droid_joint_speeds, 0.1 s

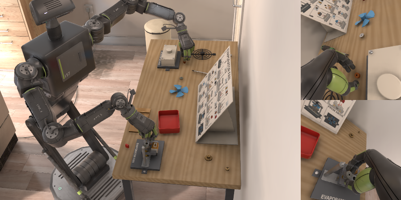R joints 64 23 -62 94 41 -80 42, 557 -39 956, 0 -1 -100, 95 31 0, 19, tips 13 30 124, 24 64 124, 6 65 125, -10 41 58, -22 40 53. L joints 78 99 -101 70 140 -57 -81, 316 626 901, -1 0 -100, -85 52 0, 28, tips 15 -25 124, 23 -68 125, 6 -68 125, -10 -40 66, -22 -39 60. Torso joints 440. Base. Camera 1350 -926 2193, -49 58 -65, 80 60 -7

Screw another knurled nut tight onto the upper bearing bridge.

[0.06, 0.13, 0.10, -0.48, 1.40, 0.59, -2.38, 0.87, -0.001, 0.012, -0.001, 0.000, 0.000, 0.000, 0.000, 0.000, 0.000, 0.000, 0.000, 0.030, 0.000, 0.000, 0.030, 0.00, -0.01, -0.01, -0.01, 0.01, 0.00, -0.01, 0.71, 0.000, 0.000, 0.000, 0.000, 0.000, 0.000, 0.000, 0.000, 0.000, 0.000, 0.000, 0.000, 0.000, 0.000, 0.000, 0.000, 0.000, 0.000, 0.00]
